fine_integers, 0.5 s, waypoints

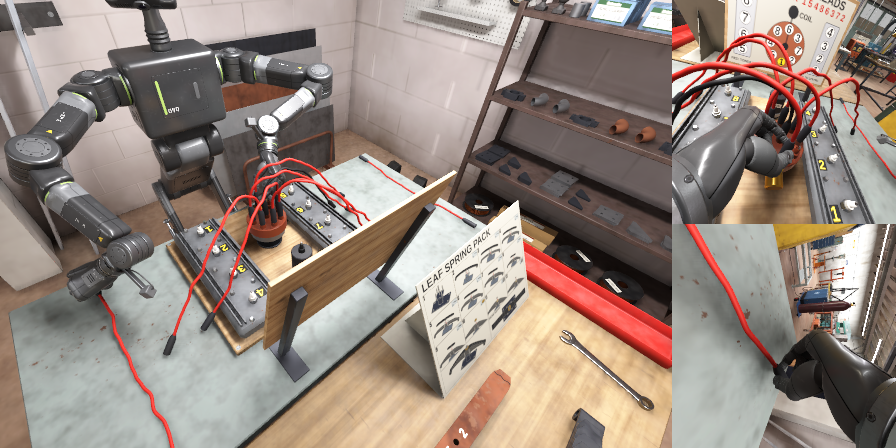R 437 -460 38, -63 -6 -78, 10 -99 0, 2, tips 15 34 124, 16 58 125, 6 44 71, -10 40 63, -21 39 57. L 503 2 168, 18 -78 -61, -97 -25 4, 1, tips 15 -36 123, 17 -61 124, 7 -45 63, -10 -43 56, -22 -42 51. Base. Camera 1198 -338 764, -53 50 -68, 66 75 5
43704,-45973,3850,29279,1482,-10346,214,1549,3393,12380,1585,5834,12466,650,4379,7107,-957,4003,6279,-2069,3897,5690,50336,184,16831,19121,-14445,9081,145,1493,-3626,12257,1671,-6063,12414,662,-4479,6285,-986,-4263,5565,-2209,-4228,5096,0,0,0

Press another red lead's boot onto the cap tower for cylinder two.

43705,-45972,4408,29272,1467,-10372,0,2020,6911,10634,2268,2671,10652,656,4393,6611,-947,3992,5792,-2040,3904,5300,50279,131,16412,19161,-14432,9001,0,1908,-6539,10847,2169,-3075,10888,659,-4487,6288,-994,-4279,5534,-2142,-4160,5162,-7,-11,-1
